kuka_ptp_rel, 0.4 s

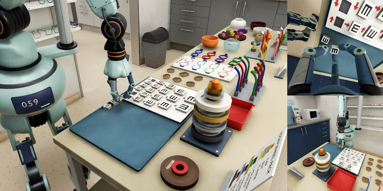R joints -41 27 124 -14 24 44, 279 260 57, 0 -1 -100, 99 17 0, 22, tips 0 -18 146, 17 10 146, -16 9 146. Torso joints 275. Base. Camera 905 -59 485, -70 48 -52, 57 82 -2

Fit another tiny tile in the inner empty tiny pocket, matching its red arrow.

PTP_REL {A1 -10.02, A2 3.84, A3 -5.24, A4 -0.60, A5 2.48, A6 15.88}
GRIP(7.0)
